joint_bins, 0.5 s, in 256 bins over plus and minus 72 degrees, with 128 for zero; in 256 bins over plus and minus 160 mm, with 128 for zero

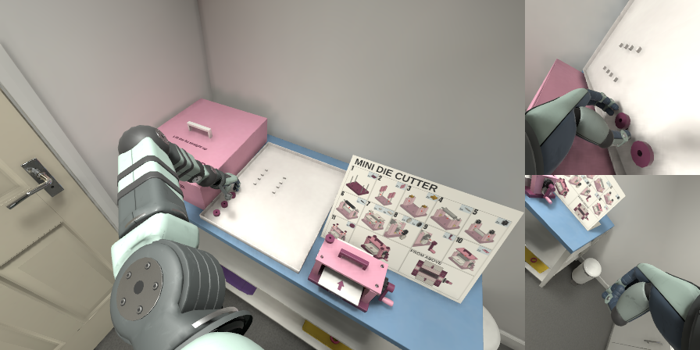R joints 148 23 -52 119 -48 -7 -61, 392 -410 244, -1 0 -100, 94 35 -1, 0, tips 18 37 68, 15 38 104, 5 37 62, -9 34 56. L joints 117 81 -3 76 -8 1 -60, 357 630 27, 0 1 -100, -92 -39 0, 38, tips 12 -14 104, 20 -65 105, 5 -65 105, -8 -33 56. Torso joints 840. Base. Head 54 46. Camera 100 67 754, 41 57 -72, 81 -58 0

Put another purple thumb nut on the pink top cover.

128 128 128 128 128 128 128 0 128 128 128 128 128 128 128 128 128 128 128 128 115 126 136 125 124 128 131 107 128 126 128 128 131 128 128 130 128 128 128 128 128 128 128 128 128 128
